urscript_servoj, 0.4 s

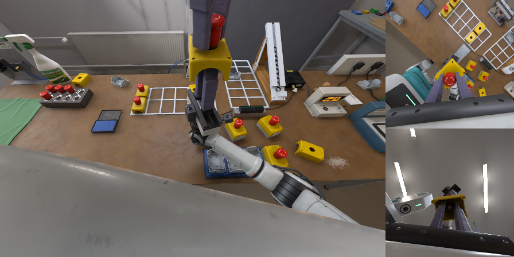R joints 36 3 -70 83 -145 -86 -127, 363 37 428, 1 0 100, 86 51 -1, 25. L joints 146 14 -107 83 144 -98 130, 363 39 460, -1 1 -100, 92 -40 -1, 35. Torso joints 370. Base. Head 13 57. Camera 138 15 546, 53 12 -84, 22 -98 0
servoj([0.6244, 0.0449, -1.2151, 1.4472, -2.5357, -1.4988, -2.2223]) # right
rq_move(204) # right
servoj([2.5504, 0.2429, -1.8709, 1.4461, 2.5113, -1.7080, 2.2732]) # left
rq_move(185) # left
set_torso([0.370])
set_base([0.000, 0.000, 0.0000])
set_head([0.2183, 1.0001])

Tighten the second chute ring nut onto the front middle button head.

servoj([0.7684, 0.0860, -1.3970, 1.4536, -2.3622, -1.5912, -1.4747]) # right
rq_move(224) # right
servoj([2.4070, 0.2767, -1.6686, 1.4482, 2.3718, -1.7970, 1.5156]) # left
rq_move(204) # left
set_base([0.000, 0.000, 0.0005])
